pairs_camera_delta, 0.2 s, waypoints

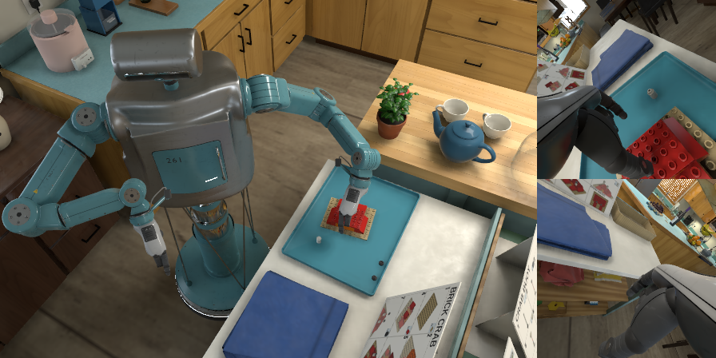R -302 228 1309, 6 63 78, 34 72 -60, 54, tips 15 0 124, 16 95 125, 6 43 74. L 251 133 1475, 6 62 78, 39 -73 56, 50, tips 15 -2 125, 15 -91 125, 6 -44 74. Base. Camera 2130, -6 -62 -78

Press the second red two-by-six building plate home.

R: position x=+0 y=+0 z=+0 rotation rx=+0.1 ry=-0.2 rz=-0.1 grip=+1 thumb thumb_x=+0 thumb_y=+0 thumb_z=+0 index index_x=+0 index_y=+0 index_z=+0 middle middle_x=+0 middle_y=+0 middle_z=+0 | L: position x=-13 y=-1 z=+7 rotation rx=-0.6 ry=-0.6 rz=+0.4 grip=+1 thumb thumb_x=-1 thumb_y=+0 thumb_z=+0 middle middle_x=+0 middle_y=+0 middle_z=+0 | base forward=+0 left=+0 turn_left=+0.0
